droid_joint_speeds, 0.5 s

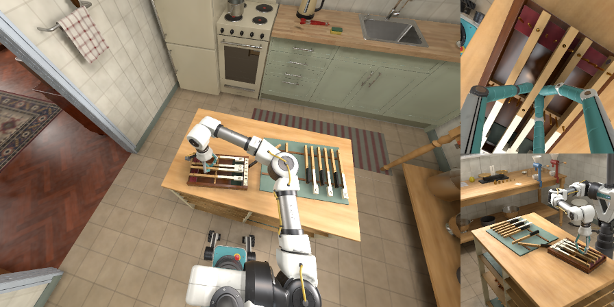R joints 106 0 -90 69 -83 95 -112, 539 163 58, -4 -4 -100, 100 2 -4, 6, tips 0 -13 198, 4 6 196, -4 6 197. Torso joints 224. Base. Camera 188 5 907, 47 5 -88, 10 -99 0

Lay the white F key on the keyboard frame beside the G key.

[-0.02, 0.00, -0.01, 0.00, -0.02, -0.02, 0.00, 0.93, 0.000, 0.000, 0.000, 0.000, 0.000, 0.000, 0.000, 0.000, 0.000, 0.000, 0.000, 0.000, 0.000]
